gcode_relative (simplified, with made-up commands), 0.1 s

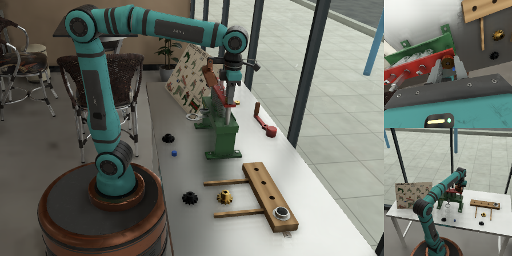R 512 -161 261, 0 0 -100, -7 -100 0, 29. Base. Camera 156 -1301 810, 16 85 -50, 99 -16 5

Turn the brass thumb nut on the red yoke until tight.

G91 G1 X0.0 Y0.0 Z0.0 A0.1 B0.0 C12.4 S43.9
